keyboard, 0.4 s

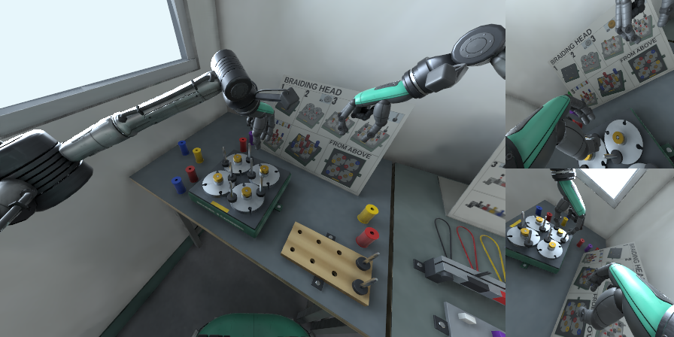R 266 248 377, 0 100 -1, -70 1 72, 37, tips 15 21 124, 24 73 125, 6 73 125, -10 40 66, -21 39 59. L 26 286 398, 0 100 0, -47 0 -88, 32, tips 15 -23 124, 24 -70 126, 6 -70 125, -10 -40 64, -22 -39 59. Base. Head 1 36. Camera 468, 0 71 71, 100 0 0

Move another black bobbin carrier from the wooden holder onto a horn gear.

L> d59 f12 s67 e13 ring 0 0 1
